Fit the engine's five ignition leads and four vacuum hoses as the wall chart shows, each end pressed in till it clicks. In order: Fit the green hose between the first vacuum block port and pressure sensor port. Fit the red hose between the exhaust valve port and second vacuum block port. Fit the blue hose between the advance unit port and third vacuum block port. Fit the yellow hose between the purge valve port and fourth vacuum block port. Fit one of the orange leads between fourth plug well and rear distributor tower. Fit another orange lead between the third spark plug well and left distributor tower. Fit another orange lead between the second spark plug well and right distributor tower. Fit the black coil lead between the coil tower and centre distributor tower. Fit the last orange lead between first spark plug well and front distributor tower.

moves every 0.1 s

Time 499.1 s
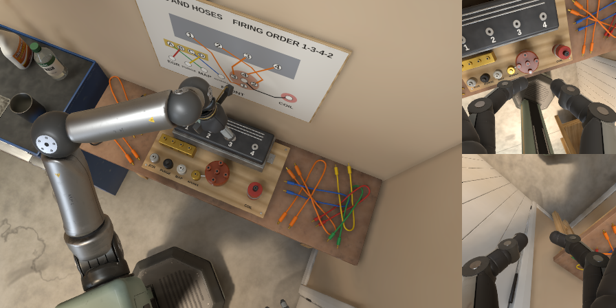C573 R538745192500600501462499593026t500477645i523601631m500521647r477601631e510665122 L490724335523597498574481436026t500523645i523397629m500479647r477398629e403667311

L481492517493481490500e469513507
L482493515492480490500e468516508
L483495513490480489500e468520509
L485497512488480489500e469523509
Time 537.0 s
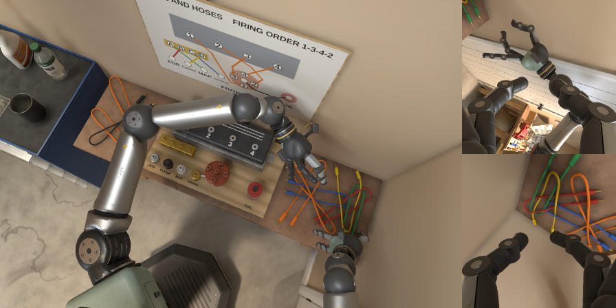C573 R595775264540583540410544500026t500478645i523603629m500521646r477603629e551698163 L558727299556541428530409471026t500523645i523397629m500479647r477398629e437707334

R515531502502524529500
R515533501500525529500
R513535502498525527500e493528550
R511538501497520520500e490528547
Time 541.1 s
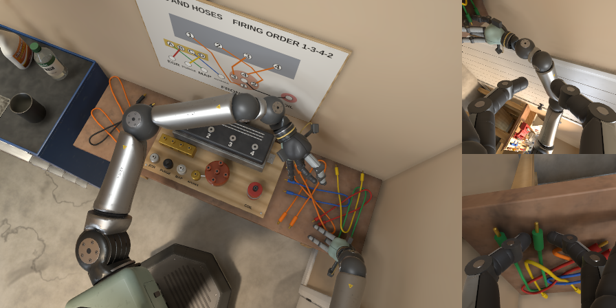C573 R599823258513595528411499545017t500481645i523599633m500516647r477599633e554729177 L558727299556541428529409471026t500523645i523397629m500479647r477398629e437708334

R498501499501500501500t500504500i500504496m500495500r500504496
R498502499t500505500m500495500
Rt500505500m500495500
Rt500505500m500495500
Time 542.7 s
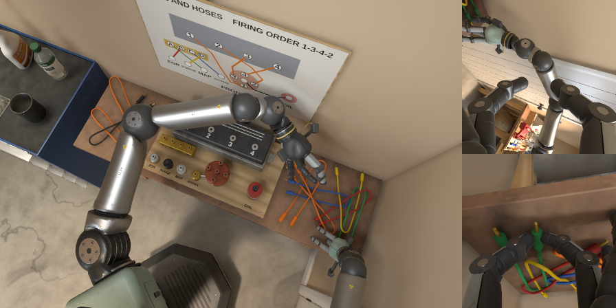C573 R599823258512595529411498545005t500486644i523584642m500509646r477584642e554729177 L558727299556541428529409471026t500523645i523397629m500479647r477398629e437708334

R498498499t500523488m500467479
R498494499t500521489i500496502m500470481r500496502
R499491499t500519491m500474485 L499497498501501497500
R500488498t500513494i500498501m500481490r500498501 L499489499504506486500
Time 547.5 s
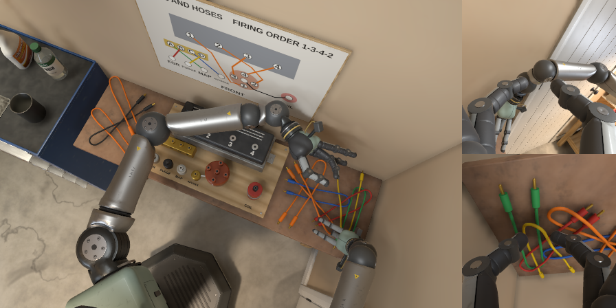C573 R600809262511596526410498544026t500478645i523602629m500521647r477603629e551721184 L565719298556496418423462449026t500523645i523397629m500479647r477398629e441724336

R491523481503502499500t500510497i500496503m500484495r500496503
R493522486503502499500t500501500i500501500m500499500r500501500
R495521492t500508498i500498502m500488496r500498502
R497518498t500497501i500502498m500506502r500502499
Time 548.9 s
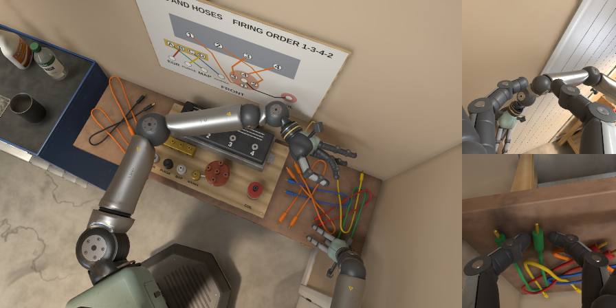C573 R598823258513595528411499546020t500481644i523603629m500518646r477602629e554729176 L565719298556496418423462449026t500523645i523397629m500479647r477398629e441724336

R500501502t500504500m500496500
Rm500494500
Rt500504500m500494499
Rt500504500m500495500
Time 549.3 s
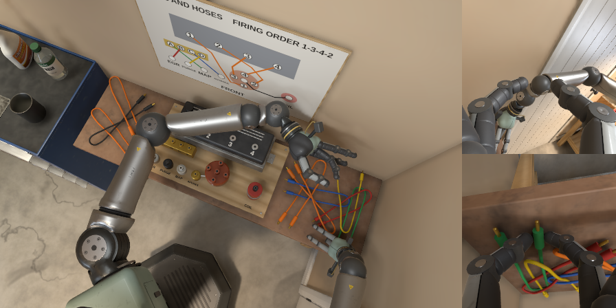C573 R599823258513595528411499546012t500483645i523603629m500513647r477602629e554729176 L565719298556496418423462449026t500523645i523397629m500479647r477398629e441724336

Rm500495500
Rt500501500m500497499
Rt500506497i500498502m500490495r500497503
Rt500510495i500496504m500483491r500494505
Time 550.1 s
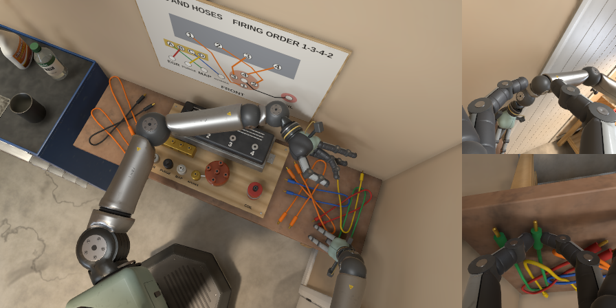C573 R599823258513595528411498546006t500485644i523596634m500509646r477596635e554729176 L565719298556496418423462449026t500523645i523397629m500479647r477398629e441724336

Rt500510496i500493505m500487494r500493505
Rt500506498i500493504m500492497
Rt500505499i500493504m500494498r500495503
Ri500493504r500497502
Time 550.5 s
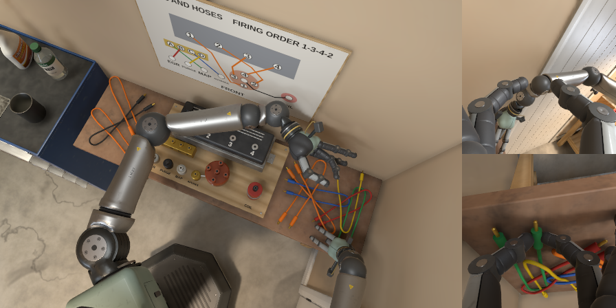C573 R599823259513595529411498546007t500485644i523588640m500510646r477589640e554729176 L565719298556496418423462449026t500523645i523397629m500479647r477398629e441724336

Ri500493504
R498499496t500505498i500494503r500498501
R496498493r500499500
R493498487
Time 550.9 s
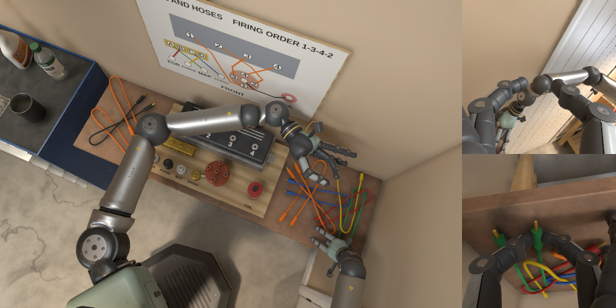C573 R598823257513595528411498546007t500485645i523581644m500510646r477585642e555729175 L565719298556496418423462449026t500523645i523397629m500479647r477398629e441724336

R491498482r500499500
R490499479501500500500r500497501
R489499478
R489499479r500496502
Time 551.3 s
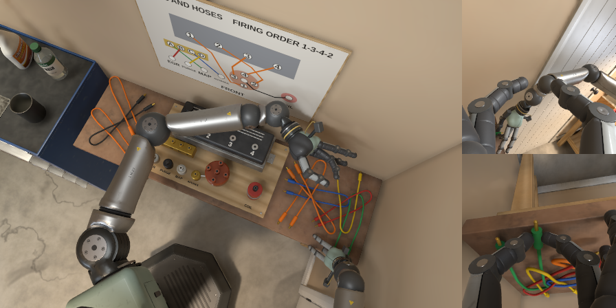C573 R594823249513595529411498546007t500485645i523580644m500510646r477583643e557728164 L565719298556496418423462449026t500523645i523397629m500479647r477398629e441724336

R490499482
R492500486
R495500490
R497499495
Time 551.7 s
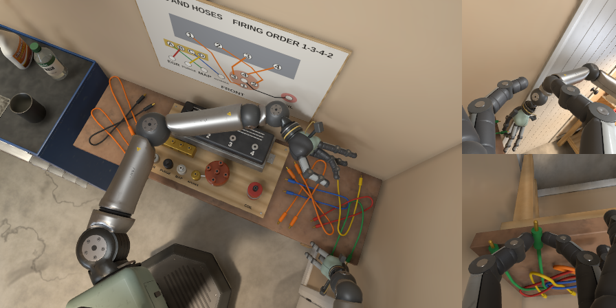C573 R591823244513595529411498546007t500485645i523580644m500510646r477580644e558727157 L565719298556496418423462449026t500523645i523397629m500479647r477398629e441724336

R498499498
R499499499
hold
hold
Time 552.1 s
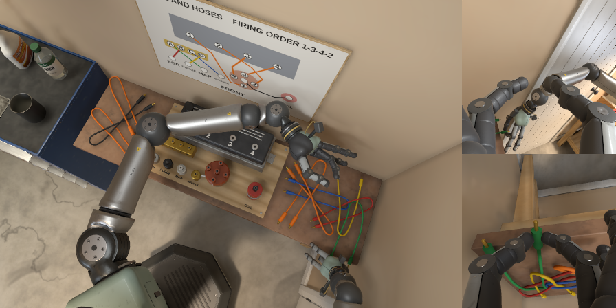C573 R591823243513595529411498546007t500485645i523580644m500510646r477580644e558727157 L565719298556496418423462449026t500523645i523397629m500479647r477398629e441724336

hold
hold
R499499500
hold
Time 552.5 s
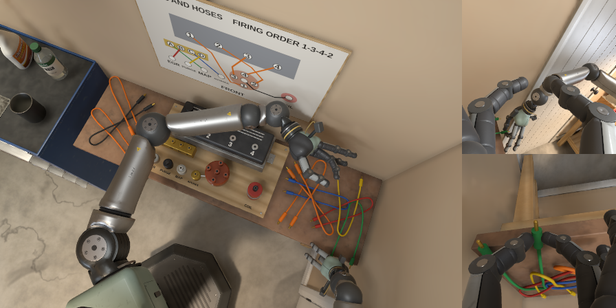C573 R591823243513595529411498546007t500485645i523580644m500510646r477580644e558727157 L565719298556496418423462449026t500523645i523397629m500479647r477398629e441724336

hold
hold
Rt500503499m500496499
Rt500500501m500499500
Rt500499500m500501500
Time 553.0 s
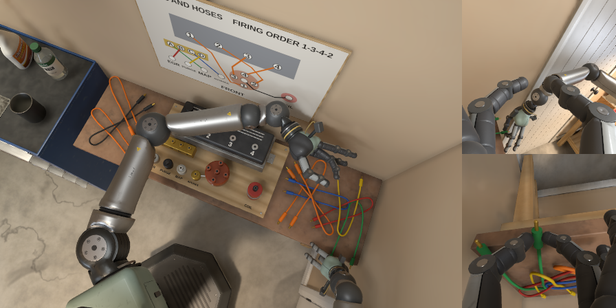C573 R591823244513595529411498546008t500485645i523580644m500510647r477580644e558727157 L565719298556496418423462449026t500523645i523397629m500479647r477398629e441724336

hold
Rt500499499m500501499
Rt500498499m500501499
Rt500495500i500501499m500505500r500501499
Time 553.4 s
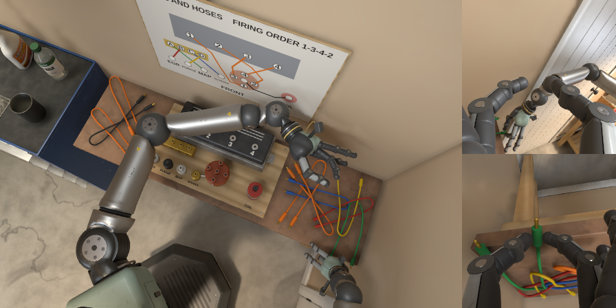C573 R591823244513595529411498546011t500483645i523580644m500511646r477580644e558727157 L565719298556496418423462449026t500523645i523397629m500479647r477398629e441724336

Ri500511494m500507500r500512493
Rt500497500i500516490r500514492
Rt500499500i500516490m500504500r500514492
Ri500511492r500511492
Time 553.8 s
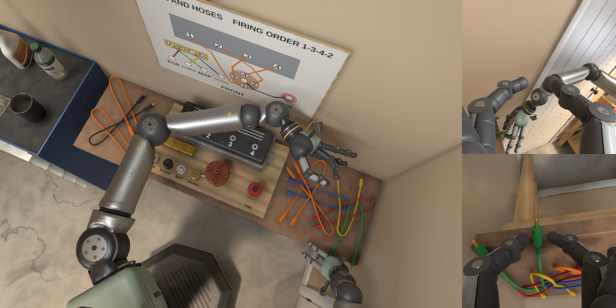C573 R591823244513595529411498546021t500479645i523594636m500518646r477593637e558727157 L565719298556496418423462449026t500523645i523397629m500479647r477398629e441724336

R499501499i500508494r500509493
R499502499i500505496r500505496
R499502499i500504497
R499501499r500503497
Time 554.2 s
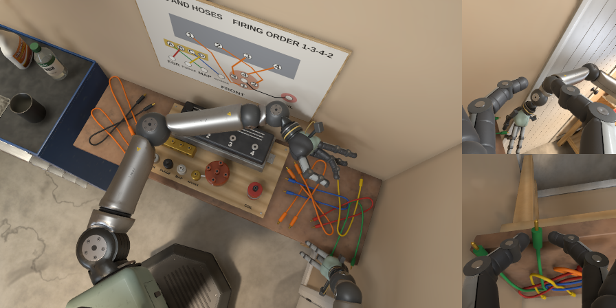C573 R591824243513595529411498546022t500479645i523602630m500519646r477601631e558728157 L565719298556496418423462449026t500523645i523397629m500479647r477398629e441724336

R499501499
hold
hold
hold
R500500499t500503500m500497500
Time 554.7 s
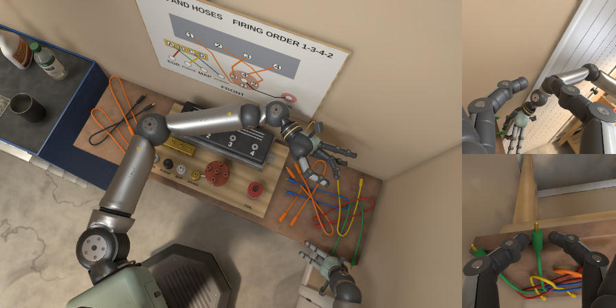C573 R591824243513595529411498546022t500479645i523603629m500519646r477602629e558728157 L565719298556496418423462449026t500523645i523397629m500479647r477398629e441724336

R501502499t500504500m500496500
Rt500504500m500496500
Rt500504500m500496500
Rt500504500m500496500
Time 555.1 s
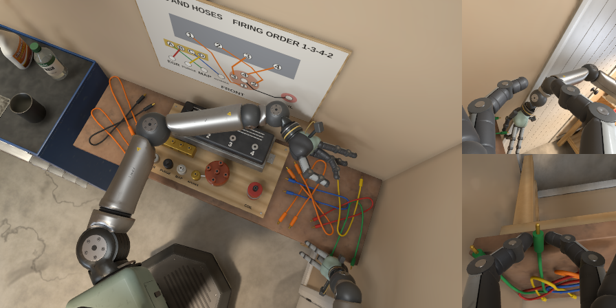C573 R591825243513595529411498546013t500484645i523603629m500514646r477602629e558728158 L565719298556496418423462449026t500523645i523397629m500479647r477398629e441724336

Rt500504500m500496500
Rt500504500m500496500
Rt500503499m500494498
Rt500511495i500497503m500482491r500495504
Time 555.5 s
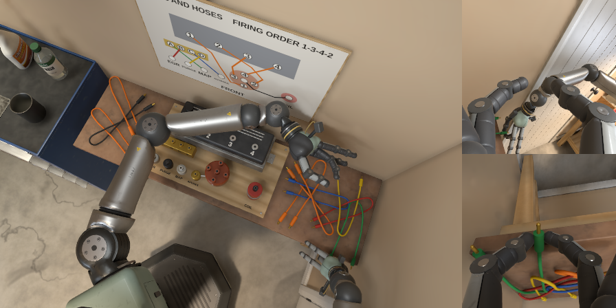C573 R591825243513595529411498546009t500485645i523603629m500512647r477602629e558728158 L565719298556496418423462449026t500523645i523397629m500479647r477398629e441724336

R499498500t500519490i500494505m500470483r500494505
R499496500t500523488i500492506m500466479r500494505
R499493499t500522488i500493505m500467480r500494505
R499491498t500523488i500494505r500494505 L500499498499501499500
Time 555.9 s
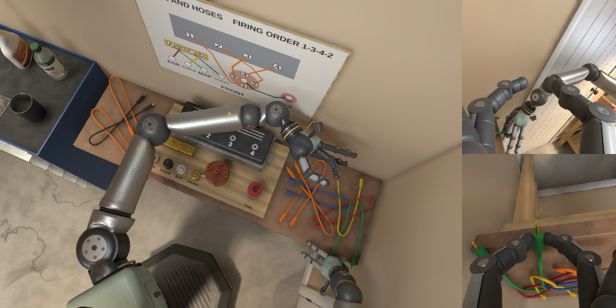C573 R591823244513595529411498546006t500487644i523594636m500511646r477595635e558728157 L565719298556496417423462449026t500523645i523397629m500479647r477398629e441724336

R499489499i500493504m500467480r500493505e500492502 L508498495495504493500
R499486499i500493504r500493504 L516498491491507486500
R500477500i500496503r500493504 L519500489488508483500
R500467500500499499500r500493504 L518501488487507483500
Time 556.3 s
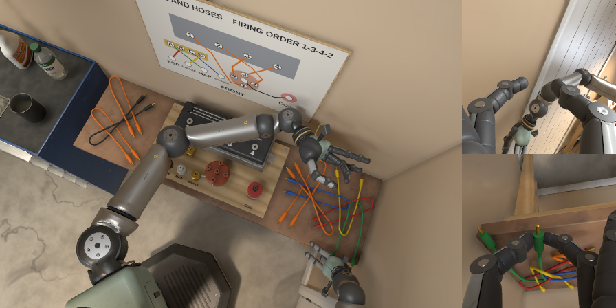C573 R591815244513595529411498545006t500487644i523586642m500511646r477587640e557723157 L571718295545474415412472462026t500523645i523397629m500479647r477398629e454735330

R498453503501494495500r500493504 L515503484488506484500
R494444506501487489500r500493504 L513506478489505486500
R492442509501478480500e494467491 L509509474493503491500
R491445511501471474500e492466489 L505510474
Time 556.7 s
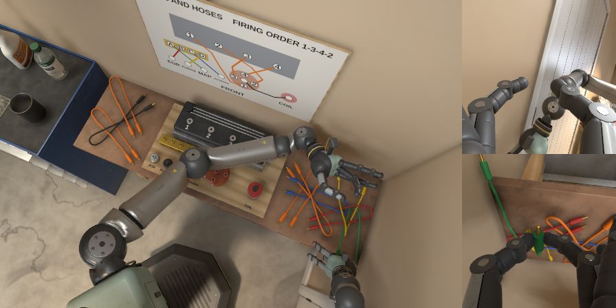C573 R589793247525590535404518522006t500487644i523589640m500511646r477580644e556711152 L577721286534457416406483470026t500523645i523397629m500479647r477398629e469749317

R491449511499469470500e492471489 L501505484
R492453512497469468500
R492457512494471467500
R492458512492473466500 L499500500
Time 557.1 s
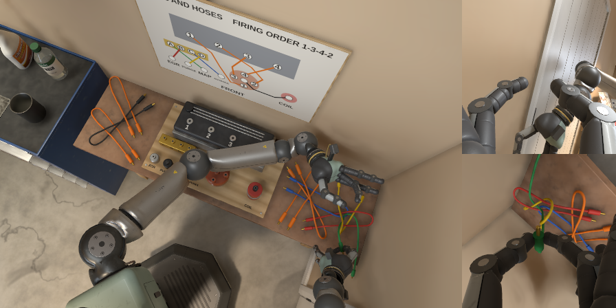C573 R587772253547575546423561479006t500487644i523589640m500511646r477579645e552699148 L577722284534457417406483470026t500523645i523397629m500479647r477398629e469750316

R492459511490474465500
R492460511489476464500e489476506
R492460511487479464500
R492460512485481463500
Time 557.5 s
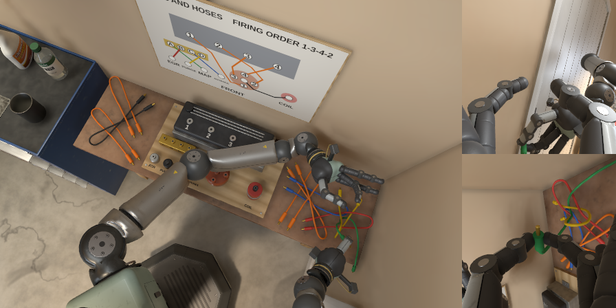C573 R584755258565554553476581446006t500487644i523589640m500511646r477579645e547688150 L577722284534457417406483470026t500523645i523397629m500479647r477398629e469751316

R492458513483483463500
R492457513482486463500e483474521
R491454513482489463500e479472524
R491455513483491467500e477474524
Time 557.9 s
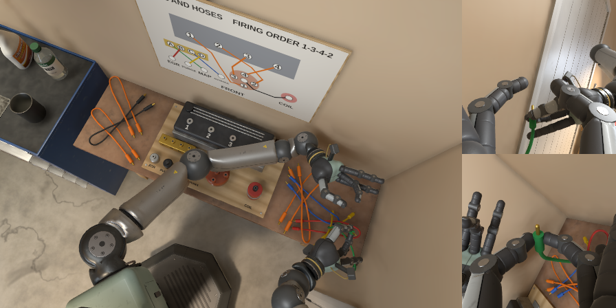C573 R581736264577529556530561427006t500487644i523589640m500511646r477579645e539676158 L577722284534457417406483470026t500523645i523397629m500479647r477398629e469750316

R493459512485494473500
R495466510489497480500
R497481505495499489500
hold
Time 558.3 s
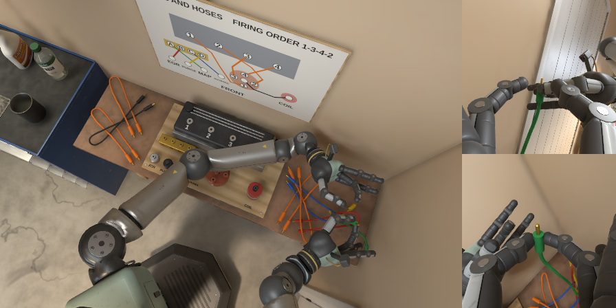C573 R580724268581518556546541421006t500487644i523589640m500511646r477579645e532669165 L577722284534457417406483470026t500523645i523397629m500479647r477398629e469750316

R499499498
R499499498500500500500
hold
hold
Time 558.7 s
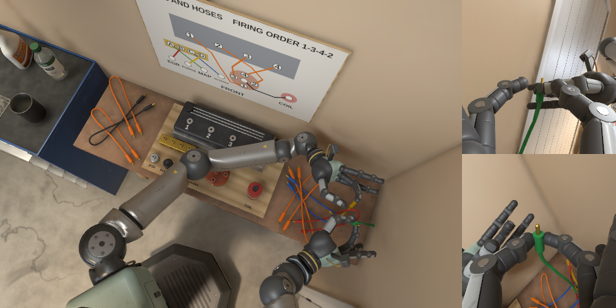C573 R580724268581518556546541421006t500487644i523589640m500511646r477579645e532669165 L577722284534457417406483470026t500523645i523397629m500479647r477398629e469750316

hold
hold
hold
hold
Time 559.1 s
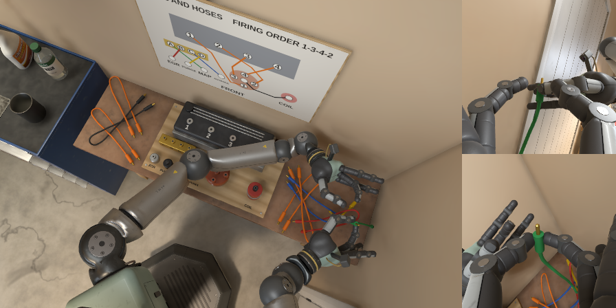C573 R580724268581518556546541421006t500487644i523589640m500511646r477579645e532669165 L577722284534457417406483470026t500523645i523397629m500479647r477398629e469750316

hold
hold
hold
L498499499
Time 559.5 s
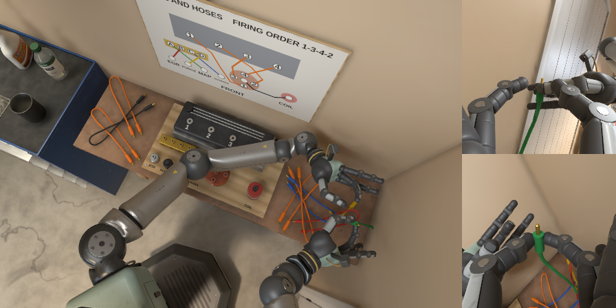C573 R580724268581518556546541421006t500487644i523589640m500511646r477579645e532669165 L577722284534457417406483470026t500523645i523397629m500479647r477398629e469750316

hold
hold
hold
L500505489500501497500
L501510479500502495500
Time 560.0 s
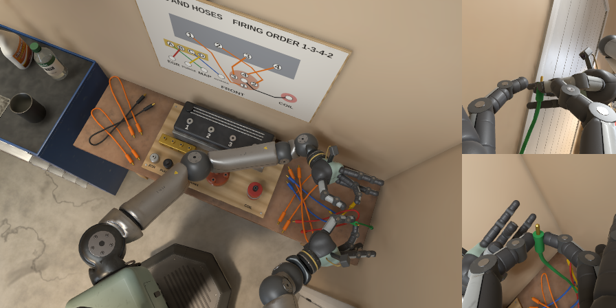C573 R580724268581518556546541421006t500487644i523589640m500511646r477579645e532669165 L577724281532456416405486471026t500523645i523397629m500479647r477398629e470751316

L502512475499503495500
L502511477499502495500
L502509478
L501504480
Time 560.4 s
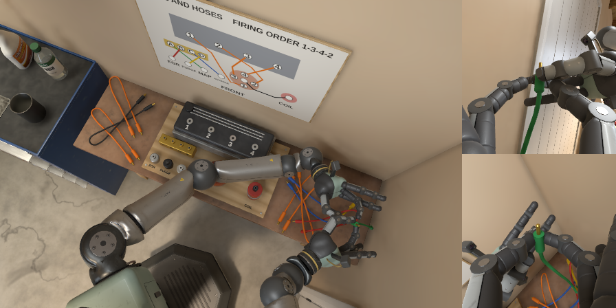C573 R580724267581518556546541421006t500488644i523589640m500511646r477579645e532669164 L579728273528453416404491474025t500522644i523397629m500479647r477398629e474755310

L500502490t500501501
hold
hold
hold
